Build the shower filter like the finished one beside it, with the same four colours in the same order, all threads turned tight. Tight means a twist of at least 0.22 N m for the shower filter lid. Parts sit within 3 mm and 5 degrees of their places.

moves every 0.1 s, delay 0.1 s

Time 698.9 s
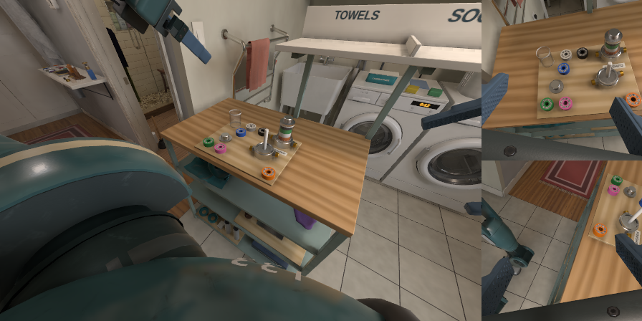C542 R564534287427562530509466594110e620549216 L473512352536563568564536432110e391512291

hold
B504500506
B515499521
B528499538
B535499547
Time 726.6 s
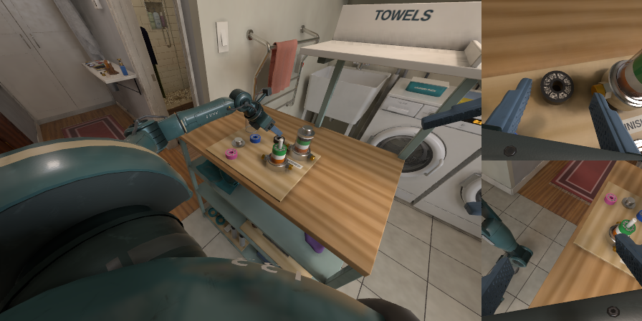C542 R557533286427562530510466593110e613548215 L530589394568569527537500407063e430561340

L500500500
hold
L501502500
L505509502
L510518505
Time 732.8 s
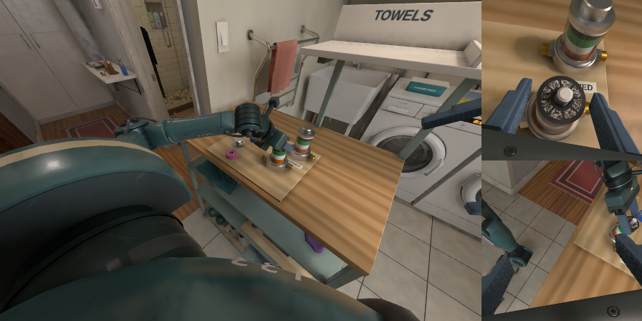C542 R557533286427562530510466593110e613548215 L528582360557568546563500422063e423560338

L485484493
L483484496e483482496
L484486501500499500500
L485489506500498500500
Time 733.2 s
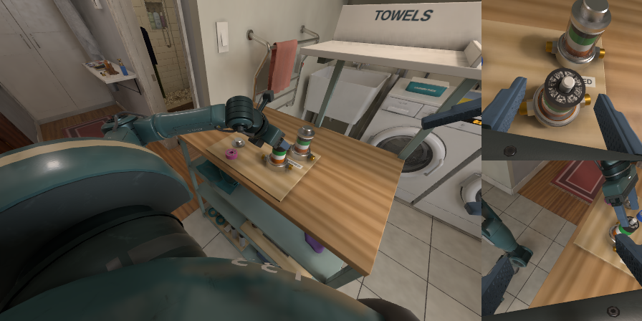C542 R557533286427562530510466593110e613548215 L522576358557568546563500423074e417553336

L486492512500498500500
L487495517500497500500
L487499523500496500500
L488502529500495500500
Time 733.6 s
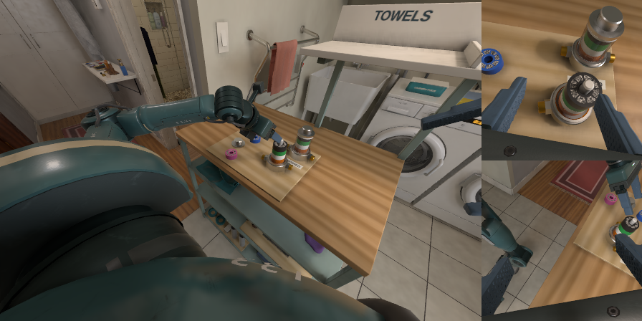C542 R557533286427562530510466593110e613548215 L516573363555568549566500425074e412550334

L487505538500492500500
L486507545500490500500
L485508549500488500500
L485508550500488500500
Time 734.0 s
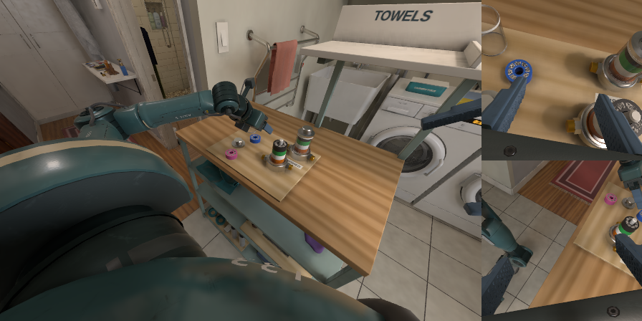C542 R557533286427562530510466593110e613548215 L510575380548568555575500434074e412550334

L485508550500488500500
L485508550500489500500
L487510547500490500500
L490510541501492500500
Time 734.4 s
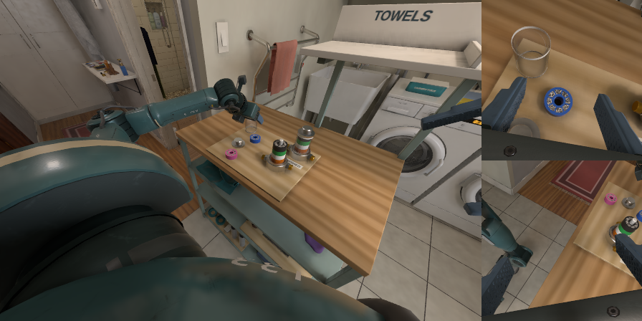C542 R557533286427562530510466593110e613548215 L503580404537569562586500449074e417554336

L494510529501495500500
L498508518
L500504508500499500500
L501501503
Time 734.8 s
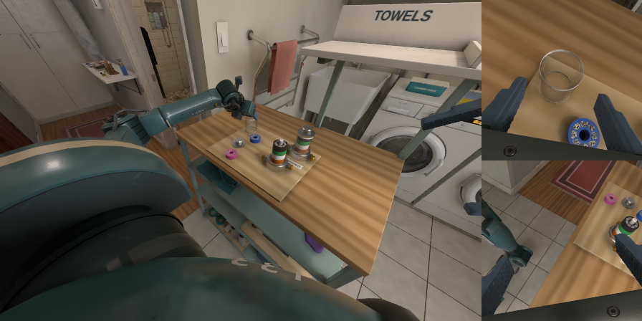C542 R557533286427562530510466593110e613548214 L502583413535568564588500453074e421556337

hold
hold
L503506504
L506512510
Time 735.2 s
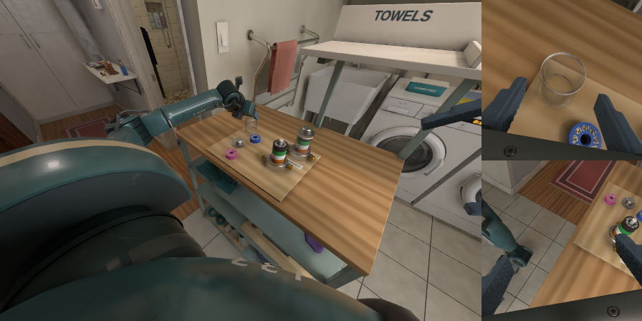C542 R557533286427562530510466593110e613548215 L502583414534568564588500453074e422557338

L508519515
L509521518e516507505
L509521517
L508518514
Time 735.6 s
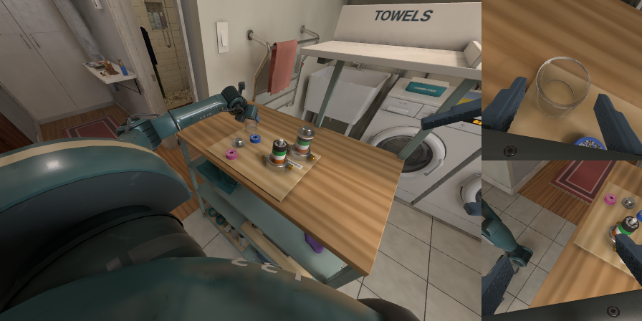C542 R557533286427562530510466593110e613548215 L506591421534569564588500453074e428560340

L505514509
L503510506
L502505503
hold
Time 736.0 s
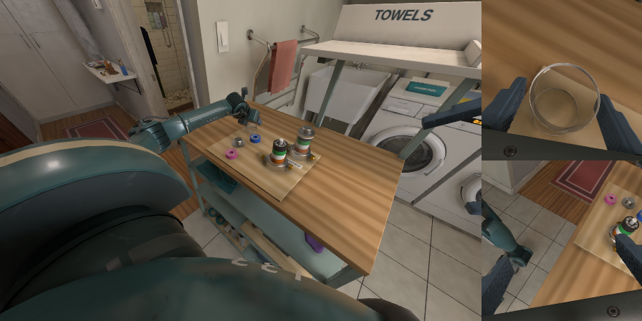C542 R557533286427562530510466593110e613548215 L508596424534568564588500453074e432562340

hold
hold
L500500500500500500497
hold
hold
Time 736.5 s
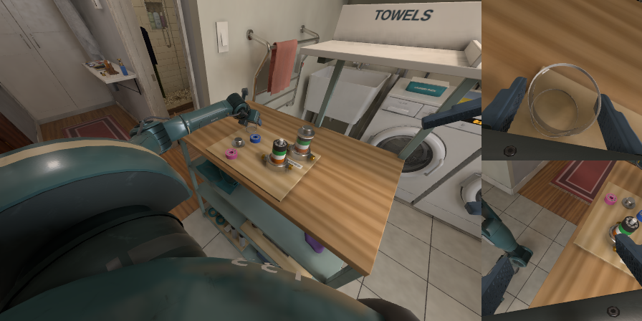C542 R557533286427562530510466593110e613548215 L508597424534568564588500453071e432562340

L500500500500500500497
hold
L500500500500500500497
hold
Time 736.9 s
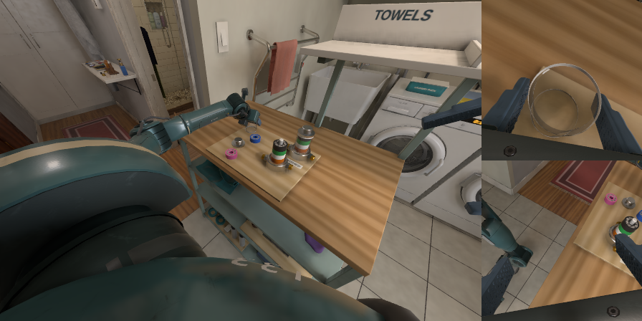C542 R557533286427562530510466593110e613548215 L508597424534568564588500453065e432562340

L500500500500500500497
hold
L500500500500500500497
hold
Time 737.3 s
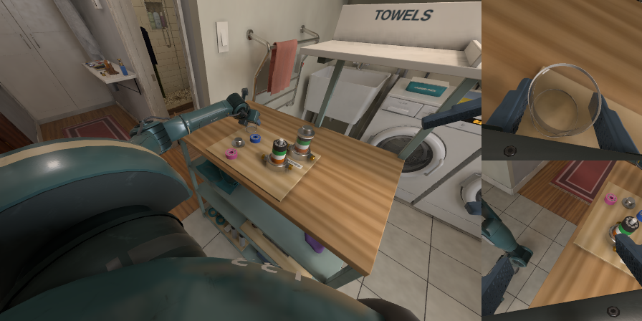C542 R557533286427562530510466593110e613548215 L508597424534568564588500453059e432562340

L500500500500500500497
hold
L500500500500500500497
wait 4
L501491498
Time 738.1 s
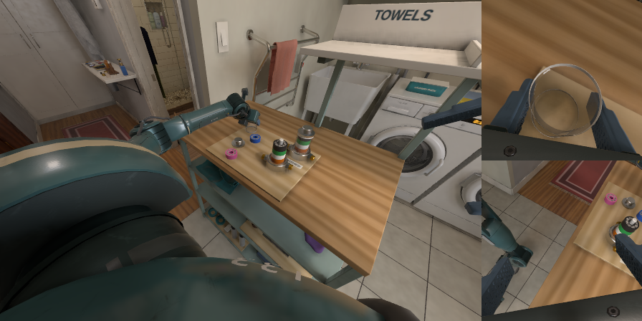C542 R557533286427562530510466593110e613548215 L508596424534568564588500453057e432562340

L501482495
L503475490
L506473483500502500500
L509472475500504500500
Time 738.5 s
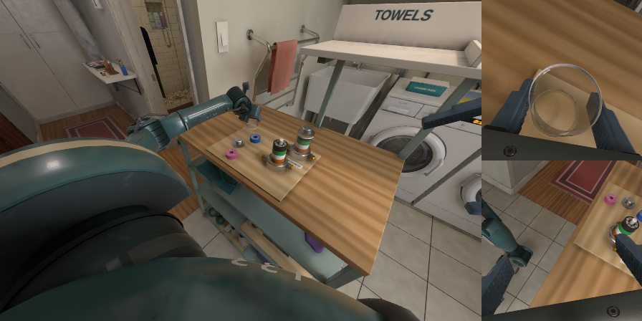C542 R557533286427562530510466593110e613548215 L509587420535568564588500452057e430559340

L511472469500506500500
L513472462500507500500
L515473457500508500500
L516473456500510500500
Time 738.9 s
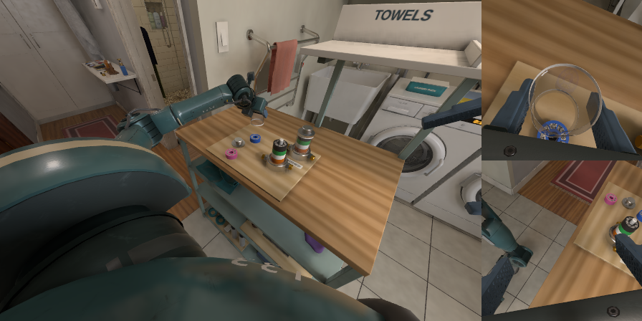C542 R557533286427562530510466593110e613548215 L515575404541568561583500444057e426556340

L517473455500511500500
L517473455500510500500
L516475455500510500500
L515479458499509500500
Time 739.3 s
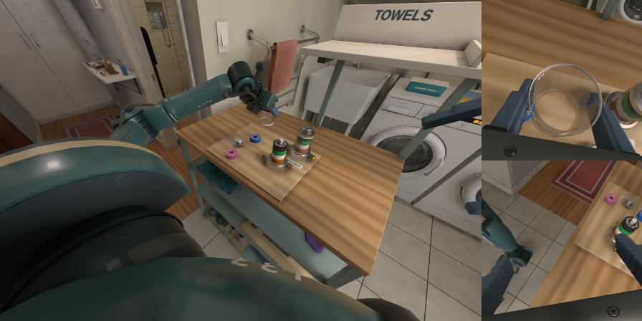C542 R557533286427562530510466593110e613548215 L521564385550568554573501432057e425553340

L514485461499508500500
L513492466500506500500
L511499470500505500500
L510507473500504500500
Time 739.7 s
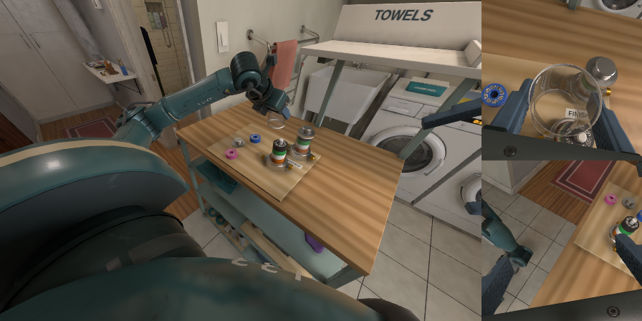C542 R557533286427562530510466593110e613548215 L527560370554568549567500425057e428553341

L508512476500504500500
L506512481
L505510487499502499500
L503506493e499500499
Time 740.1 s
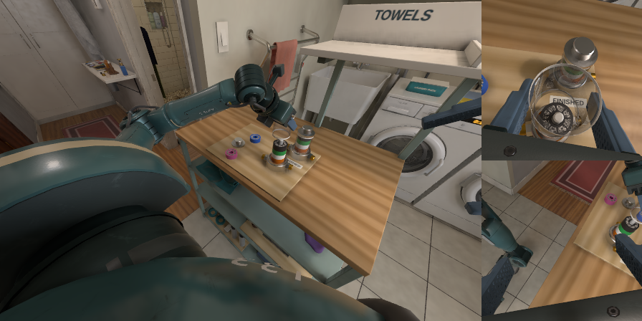C542 R557533286427562530510466593110e613548215 L530565361557568546563500423057e429555341

Le499497500
hold
hold
L499508501
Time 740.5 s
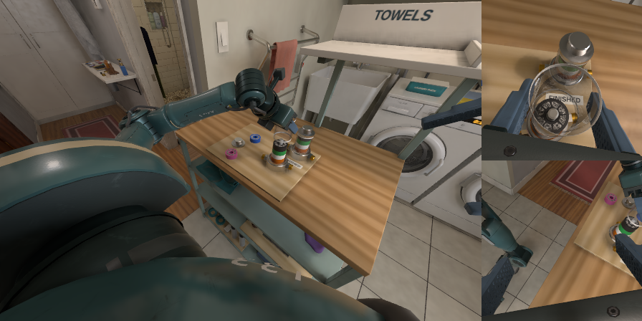C542 R557533286427562530510466593110e613548215 L530565361557568546563499422057e429555341

L499516501
L499516500501500501500
L500513500
L500512500500500500500
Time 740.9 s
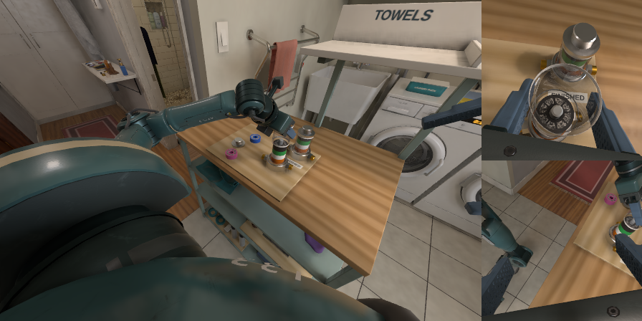C542 R557533286427562530510466593110e613548215 L530571361557568547563501422057e427557340

L500516500
L500522500
L500528500
L500529500
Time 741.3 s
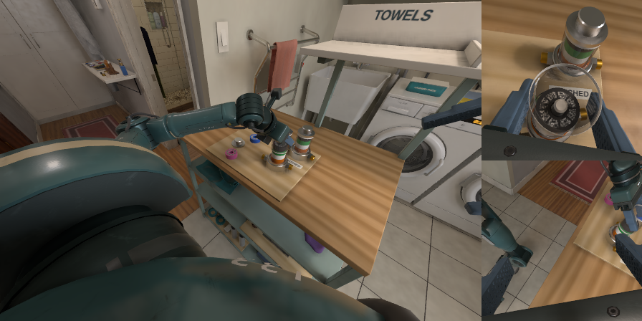C542 R557533286427562530510466593110e613548215 L530581361557568546563500422057e425559339

L500526500
L500519500
L500512500500500500517
L500506500
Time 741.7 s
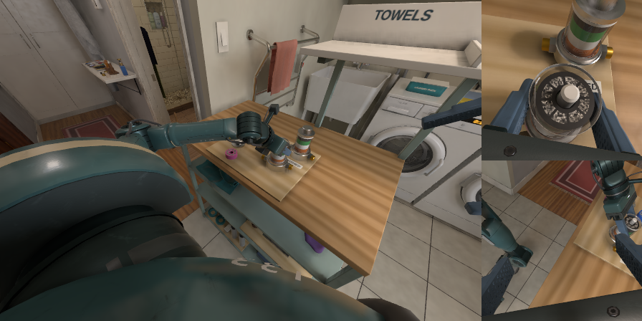C542 R557533286427562530510466593110e613548215 L530589361557568546563500422058e424562337

hold
L500500500
hold
hold
R497506506500501501486 L494493496
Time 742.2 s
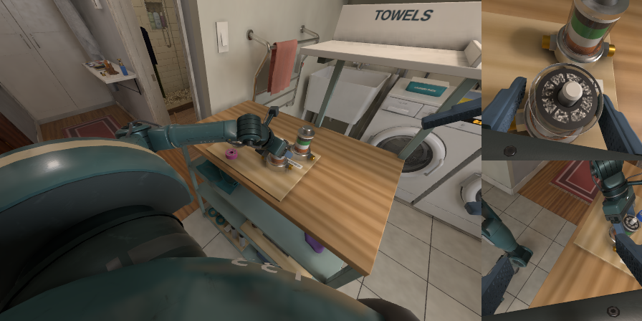C542 R557533286427562530510466593110e613548215 L530590361557568546563500422074e424562337

R494514513499503501500 L488485491
R491523522499506502500 L482475485499499501500
R489529529498509504500 L478470482498497503500
R487534534498512505500 L481471485497496504500
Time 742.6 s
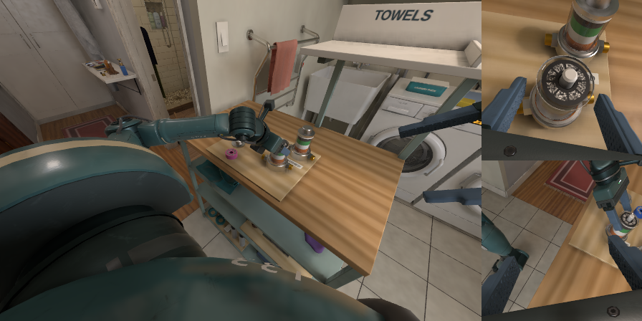C542 R553542295428560535519468593096e612553217 L523580355555570546565500424074e419557337

R486536536498514506500 L487475492495496505500
R486537536497516506500 L489482503494496506500
R487536536497517507500 L487489514494495506500e502490503
R487535536497518507500 L480494527492493508500
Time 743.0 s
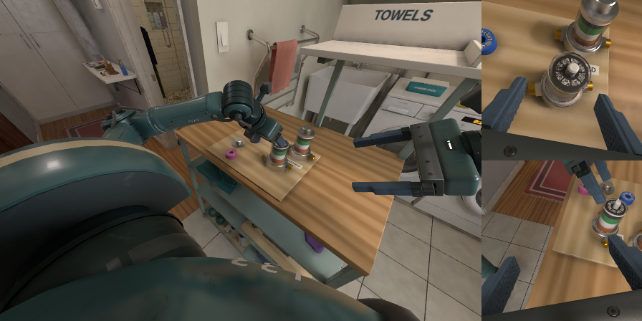C542 R547557310431555548541475588096e608561221 L517572356546577544569500428074e420553338

R487536536497518507500 L473497537489490511497
R487536536497518507500 L470500542486489513500
R488537537497518507500 L469502543484488513497
R488536536498518507500 L469503541483487512500
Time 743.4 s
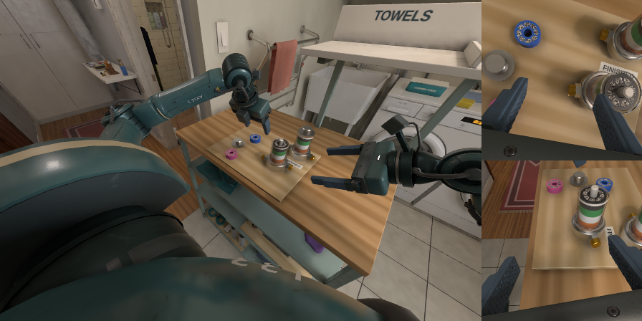C542 R542572326440551562565485575096e603569226 L505572373525591533580500440068e423550340

R487536536498517507500 L470504539483487511497
R487536536497516507500 L474506534486489509500
R488536535497515506500 L479509528489492507497
R487532533498513505500 L484513521491494506500
